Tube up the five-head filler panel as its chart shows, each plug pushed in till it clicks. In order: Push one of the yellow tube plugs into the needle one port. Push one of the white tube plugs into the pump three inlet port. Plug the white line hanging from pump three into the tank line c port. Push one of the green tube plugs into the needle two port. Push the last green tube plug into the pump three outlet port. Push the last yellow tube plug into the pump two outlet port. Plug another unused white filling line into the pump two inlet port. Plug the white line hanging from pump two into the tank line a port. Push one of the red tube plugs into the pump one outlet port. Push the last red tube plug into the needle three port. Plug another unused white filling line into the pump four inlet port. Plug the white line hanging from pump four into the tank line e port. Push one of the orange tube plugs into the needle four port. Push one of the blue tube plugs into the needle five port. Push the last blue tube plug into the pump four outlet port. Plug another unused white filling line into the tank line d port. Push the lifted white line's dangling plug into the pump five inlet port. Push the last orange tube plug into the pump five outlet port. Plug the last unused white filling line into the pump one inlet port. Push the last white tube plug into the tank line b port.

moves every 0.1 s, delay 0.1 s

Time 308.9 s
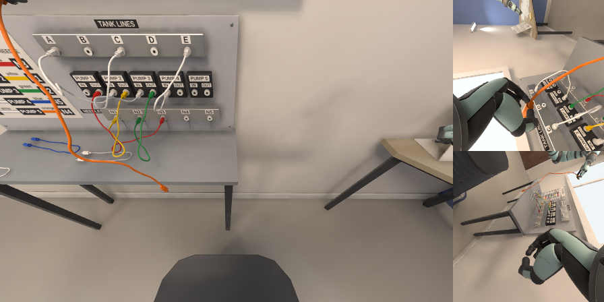C550 R609556302512588546403500525000t515531591i516548592m506537563e637566228 L424508321481570569403500474004t512473590i515452593m506462552e383540276 E500543

B500439500
B501442500
B501447500
B500453500
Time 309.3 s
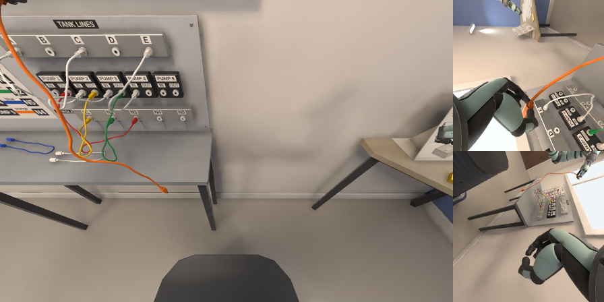C550 R608556302512588546403500525000t515531591i516548592m506537563e636566228 L424507321481570569403500474004t512473590i515452593m506462552e382540276 E500543

B500459499
B500466499
B500474500
B500481500
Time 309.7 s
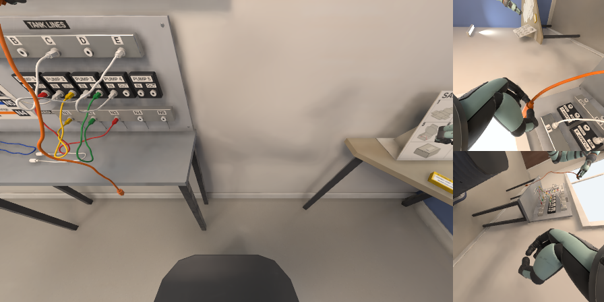C550 R608556302511588546403500525000t515531591i516548592m506537563e634566228 L424507321481570569403500474004t512473590i515452593m506462552e380540276 E500543

B500489500
hold
hold
hold
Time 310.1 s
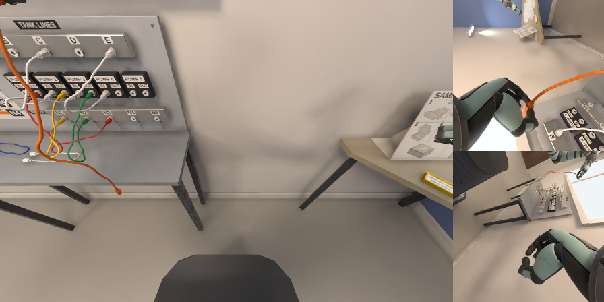C550 R608556302512588546403500525000t515531591i516548592m506537563e633566228 L424508321481570569403500474004t512473590i515452593m506462552e379540276 E500543

hold
hold
hold
hold
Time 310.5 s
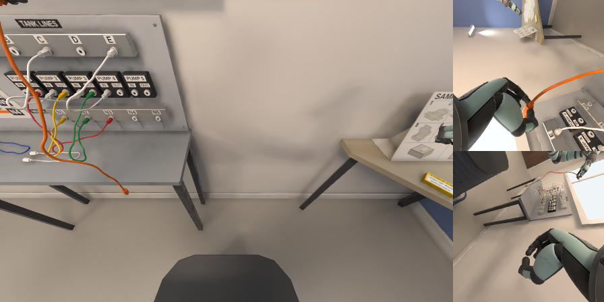C550 R609556302512588546403500525000t515531591i516548592m506537563e634566228 L424508321481570569403500474004t512473590i515452593m506462552e380540276 E500543

hold
hold
hold
hold
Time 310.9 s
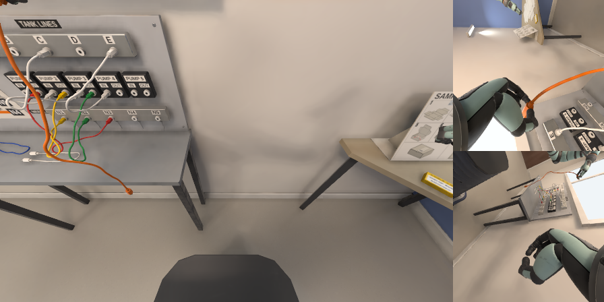C550 R609556302512588546403500525000t515531591i516548592m506537563e634566228 L424508321481570569403500474004t512473590i515452593m506462552e380540276 E500543

hold
hold
hold
hold
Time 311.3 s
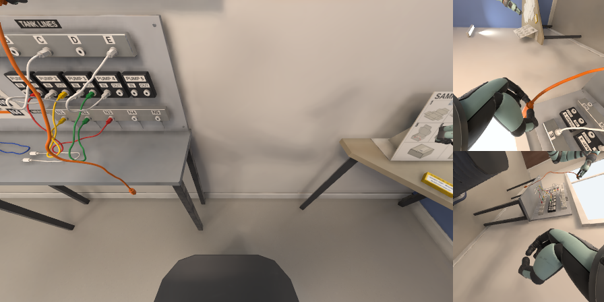C550 R609556302512588546403500525000t515531591i516548592m506537563e634566228 L424508321481570569403500474004t512473590i515452593m506462552e380540276 E500543

Lt503494498
hold
hold
hold
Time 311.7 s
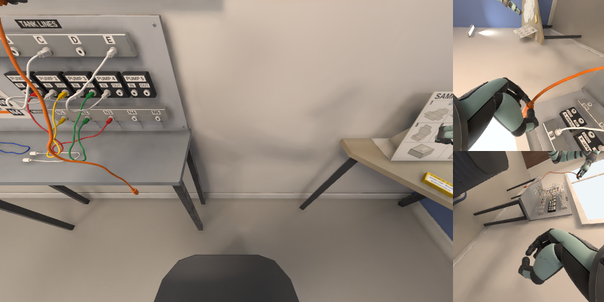C550 R609556302512588546403500525000t515531591i516548592m506537563e634566228 L424508321481570569403500474004t513473590i515452593m506462552e380540276 E500543

hold
hold
L500493507
L500486517
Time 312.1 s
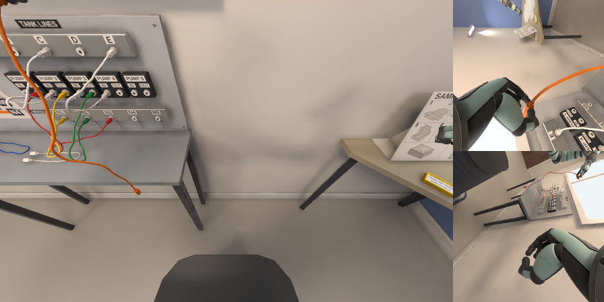C550 R609556302512588546403500525000t515531591i516548592m506537563e634566228 L424507322481570569403500474004t513473590i515452593m506462552e381539277 E500543

L502482529t501493498
L503480538t501492497i502509495e528487527
L503481545t501490496i502510494e535490531
L503487548t502489496i503511493
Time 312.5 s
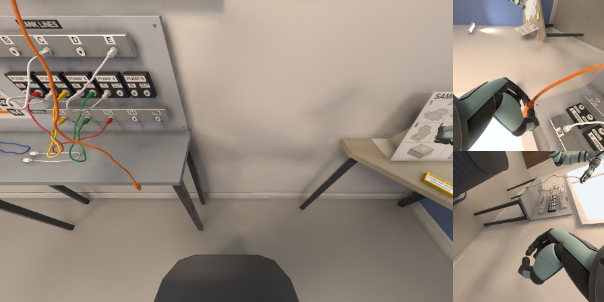C550 R609557303512588546403500525000t515531591i516548592m506537563e634567228 L425500336482570569403500474004t513473590i515452593m506462552e392534288 E500543

L504501548t503488495i503512492
L504514544t503487494i503513491
L504529534
L503541522500500502500e510538511
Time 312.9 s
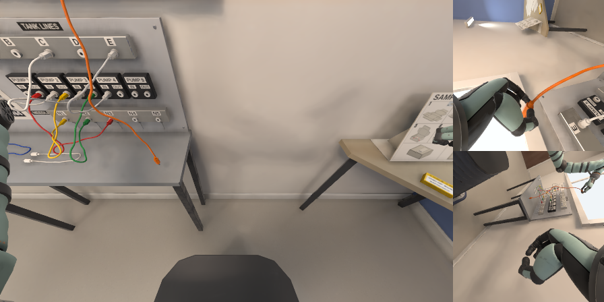C550 R609557302512588545403500525000t515531591i516548592m506537563e633567228 L427504357482571568403500475003t512473590i515452592m506462552e403538296 E500543

L501549510497501507500t503489495i503512493
L501551503493502513500t503490496i502510494
L501550500490503517500t503489495i503512493
L501551498488504520500t503488495i503513492e497514498
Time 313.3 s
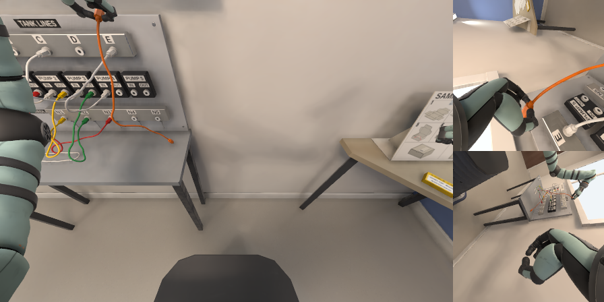C550 R609556302512588545403500525000t515531591i516548592m506537563e634566228 L428525361473572564404485477003t512473590i515452592m506462552e402550296 E500543

L501551498487503523500t503487494e499512499
L500550498487502524500e497507498
L499549497487502524500e495503497
L498549497489501524500e495500497
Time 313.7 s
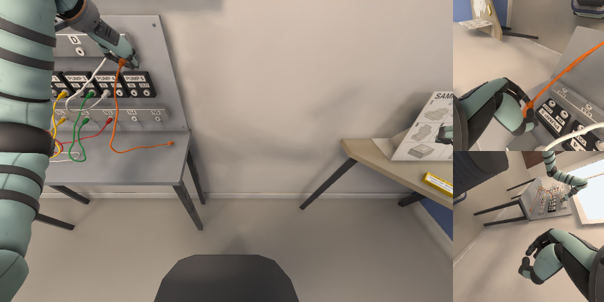C550 R609556302512588545403500525000t515531591i516548592m506537563e634566228 L428548360450570552415449487003t512473590i515452592m506462552e399554295 E500543

L497550496491500524500e498505498
L496550495492500524500e501508500
L494551496493499521500e501511500
L491550497495499518500e502519499
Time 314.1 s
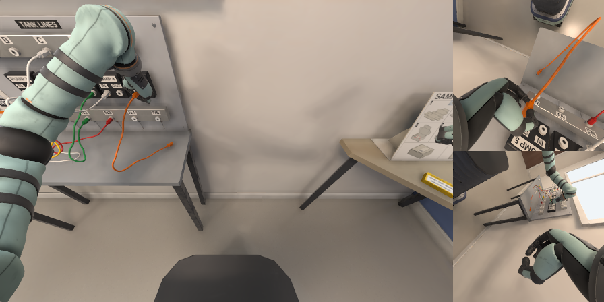C550 R609556302512588546403500525000t515531591i516548592m506537563e634566228 L426570359427553543440420497003t512473590i515452592m506462552e399557294 E500543

L485549496497500513500
L479547495499500507500
L471542496t503489496i503512493
L464535499t503490496i502510494
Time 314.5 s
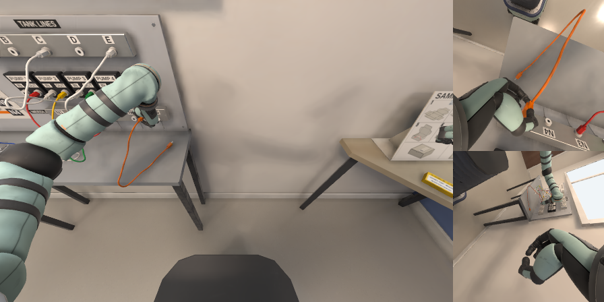C550 R608556302512588546403500525000t515531591i516548592m506537563e633566228 L418592358418542540454411499003t512473590i515452592m506462552e395569289 E500543

L462528507500500500500t503489495i503512493
L464521515t503488495i503513492
L473510520500500500500t503487494
L482502521
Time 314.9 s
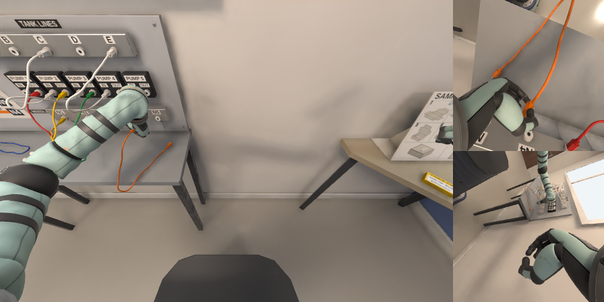C550 R609556302512588546403500525000t515531591i516548592m506537563e634566228 L402604362418542540455411500003t512473590i515452592m506462552e394574286 E500543

L489498514
L493497507
Lt503489495i502512493
Lt503493497i502508495
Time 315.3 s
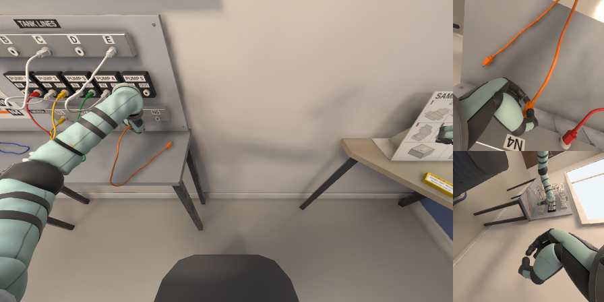C550 R609556302512588546403500525000t515531591i516548592m506537563e634566228 L397604368418542540454411500003t512473590i515452592m506462552e395573287 E500543

L499498499t503494498i501507496
Li499506496
Lt502494498
hold
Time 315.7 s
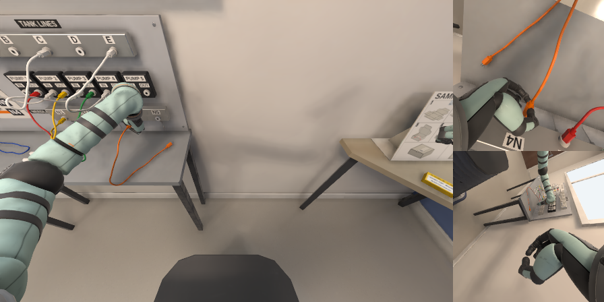C550 R609556302512588546403500525000t515531591i516548592m506537563e634566228 L397604368418542540454411500004t513473590i516452593m506462552e395573287 E500543

L500498499
L501498499
hold
hold
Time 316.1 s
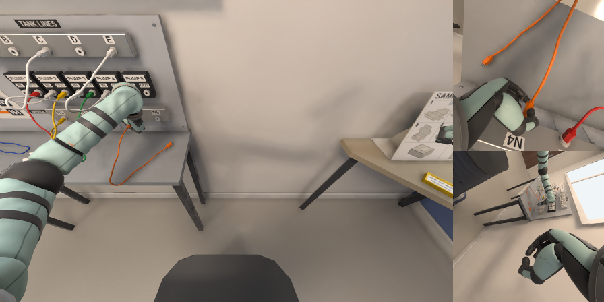C550 R609556302512588546403500525000t515531591i516548592m506537563e634566228 L398604368418542540454411500004t513473590i515451592m506462552e395573288 E500543

hold
L501498502
L502498505
L502499506
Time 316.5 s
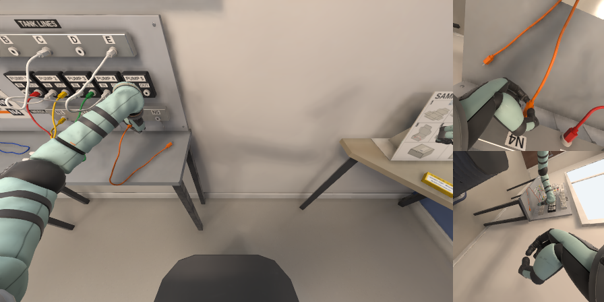C550 R609556302512588546403500525000t515531591i516548592m506537563e634566228 L398603370418542540454411500004t513473590i515451592m506462552e397573289 E500543

L500499505
L499499504
L499499503
L499499503
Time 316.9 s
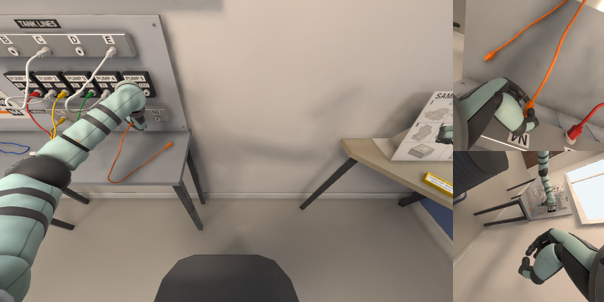C550 R609556302512588546403500525000t515531591i516548592m506537563e634566228 L399604372418542540454411500004t514473590i515452592m506462552e398573290 E500543

L499499504
Li501508496
Lt500492497i502509496
Lt500490496i502510494
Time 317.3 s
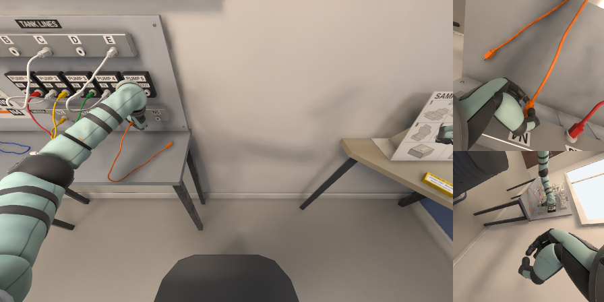C550 R609556302512588546403500525000t515531591i516548592m506537563e634566228 L398604373418541540455411500004t514473590i515452592m506462552e399572291 E500543

Lt500489496i502511494
Lt500486493i502514491
L500499503t502481489i504518487
L500499505
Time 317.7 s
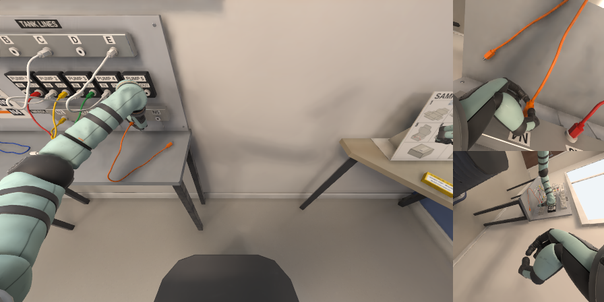C550 R609556302512588546403500525000t515531591i516548592m506537563e634566228 L398604374418541540455411499003t514473590i516452592m506462552e400572292 E500543

L500499505t502480489i503518487
L500499505
L500499505
L500498505
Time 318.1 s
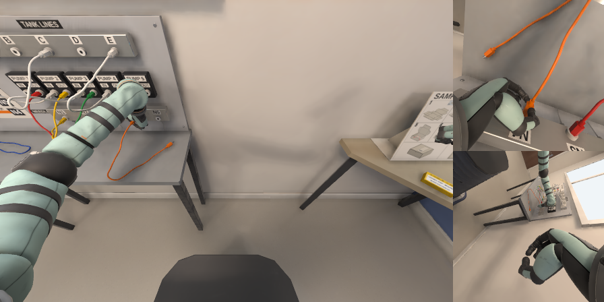C550 R609556302512588546403500525000t515531591i516548592m506537563e634566229 L398604375418541540455411499003t514473590i516452592m506462552e401572293 E500543

L500499505
L500500505
L500500504
L500499503
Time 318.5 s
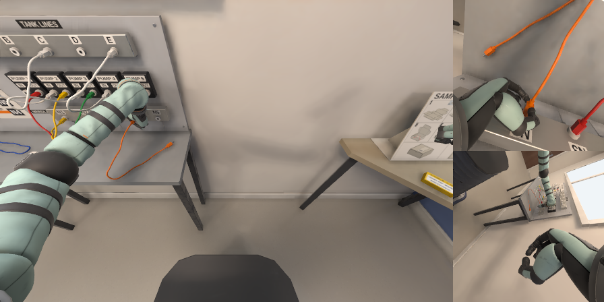C550 R609556302512588546403500525000t515531591i516548592m506537563e634566229 L398604376418541540455411499003t515473590i516452592m506462552e402572294 E500543

L500499504
hold
hold
L500499504
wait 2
L500499501t502484492i503516490
L500499498t501486494i502514492
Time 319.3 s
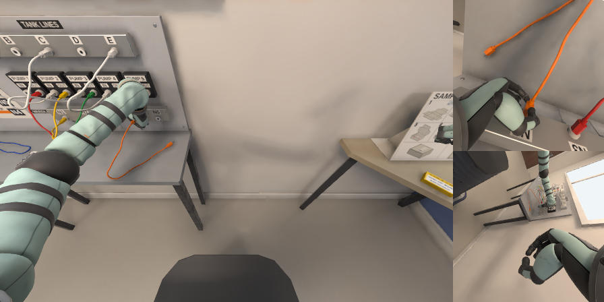C550 R609556302512588546403500525000t515531591i516548592m506537563e634566229 L398604377418541540455411499003t515473590i516452592m506462552e402572294 E500543

L500499498t501488495i502512493
Lt501491496i502509495
Lt500497499i500503499
L499498500t500500499i500499500
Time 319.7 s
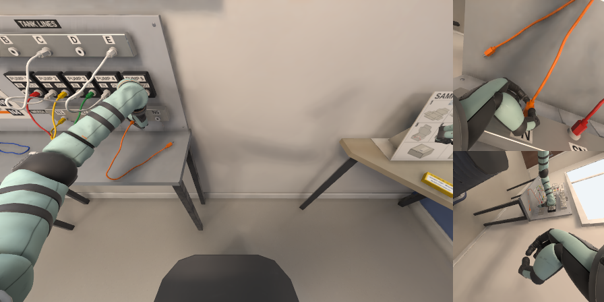C550 R609556302512588546403500525000t515531591i516548592m506537563e634566228 L398604375418541540455411500004t515474590i516452592m506462552e401572292 E500543

Lt500501500
Lt500502500i500498500
Lt500503500i500498500
Lt499506500i499493499m500500502
Li499492499m500501505
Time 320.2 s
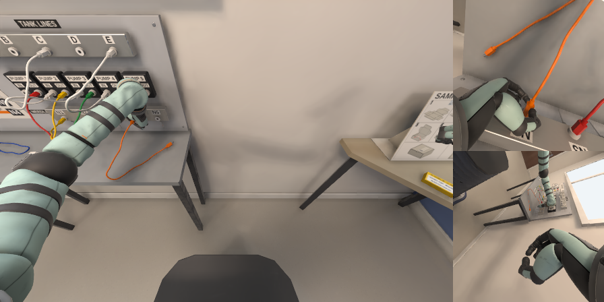C550 R609556302512588545403500525000t515531591i516548592m506537563e634566228 L398604375418542540454411500008t515477590i515449592m506462552e401572292 E500543

Lt500501500i499495499m500502506
Lm500501506
L499499498t500498500m500500505
hold
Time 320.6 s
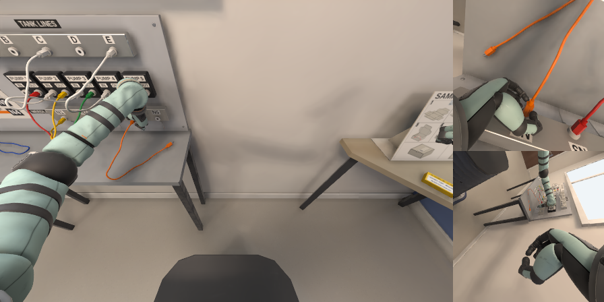C550 R609556302512588546403500525000t515531591i516548592m506537563e634566228 L398604375418542540454411500013t514479590i514443591m506464559e401572292 E500543

Lm500499502
hold
hold
L505495490
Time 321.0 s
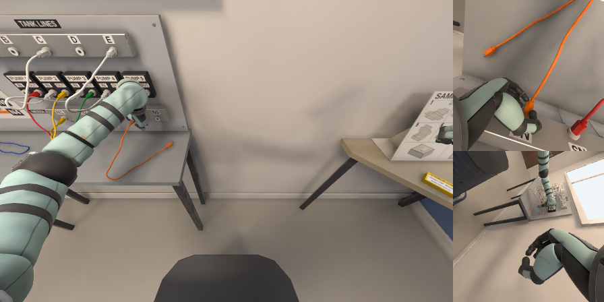C550 R609556302512588546403500525000t515531591i516548592m506537563e634566228 L398604375418542540454411500013t514478590i514443591m506463562e401572292 E500543

L511492480t500498500i500502500
L515491468500499497500t500495500i500505500
L516490458500496494500
L513490450501492488500i500505500
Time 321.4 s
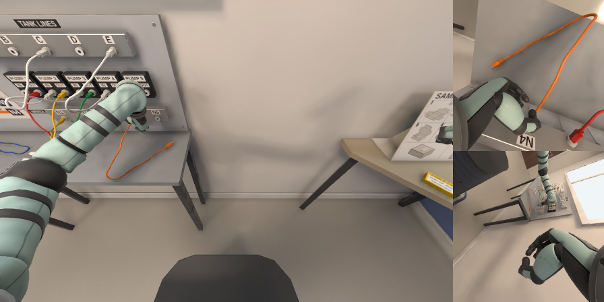C550 R609556302512588545403500525000t515531591i516548592m506537563e634566228 L405600362419545539451413498007t514475590i515447591m506463562e394573286 E500543

L511491447502488482500i500505500
L510490448504486479500t500499500
L509488452505485478500t500498500i500502500
L504485456506485478500t500498500i500501500e472493463
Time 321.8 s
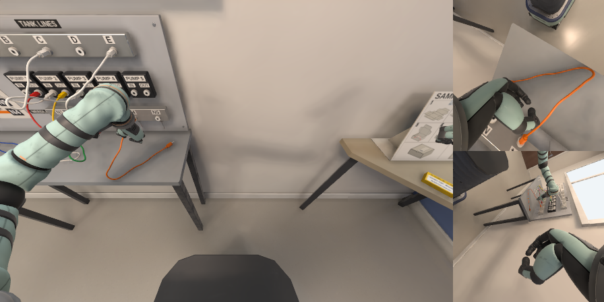C550 R609556302512588546403500525000t515531591i516548592m506537563e634566228 L411597340429564529430431481003t514473590i515451592m506463562e380570273 E500543

L497481459508485478500t500501500e473493458
L491478462510485479500t501499499i501503499e473490451
L487476464511485480500t500499500i500501500e476490447
L483473465512485481500i500501500e482496444
